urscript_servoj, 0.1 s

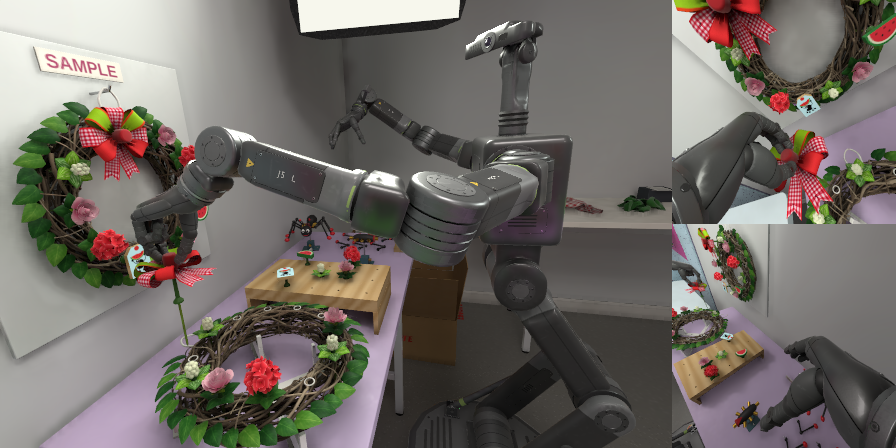R joints 106 53 -66 68 -66 91 -171, 500 -290 377, -21 43 -88, 90 43 0, 96, tips 15 -12 123, 21 106 124, 4 106 125, -13 107 122, -28 104 102. L joints 88 65 -68 69 72 -58 12, 607 523 228, 25 3 -97, -96 -13 -25, 17, tips 16 -29 124, 23 -62 125, 7 -62 125, -10 -41 59, -21 -41 53. Torso joints 364. Base. Camera 170 911 404, 31 -91 -27, -95 -30 -7
servoj([1.8448, 0.9308, -1.1473, 1.1845, -1.1518, 1.5831, -2.9821]) # right
rq_move(0) # right
set_thumb([0.015, -0.012, 0.123]) # right
set_index([0.021, 0.106, 0.124]) # right
set_middle([0.004, 0.106, 0.125]) # right
set_ring([-0.013, 0.107, 0.122]) # right
set_little([-0.028, 0.104, 0.102]) # right
servoj([1.5423, 1.1323, -1.1823, 1.2100, 1.2569, -1.0158, 0.2108]) # left
rq_move(209) # left
set_thumb([0.016, -0.029, 0.124]) # left
set_index([0.023, -0.062, 0.125]) # left
set_middle([0.007, -0.062, 0.125]) # left
set_ring([-0.010, -0.041, 0.059]) # left
set_little([-0.021, -0.041, 0.053]) # left
set_torso([0.364])
set_base([0.000, 0.000, 0.0000])

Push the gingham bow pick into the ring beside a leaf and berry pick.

servoj([1.5200, 1.1407, -1.1834, 1.2199, 1.2531, -0.9943, 0.2188]) # left
rq_move(248) # left
set_thumb([0.015, -0.033, 0.123]) # left
set_index([0.023, -0.060, 0.124]) # left
set_middle([0.007, -0.060, 0.124]) # left
set_ring([-0.010, -0.042, 0.059]) # left
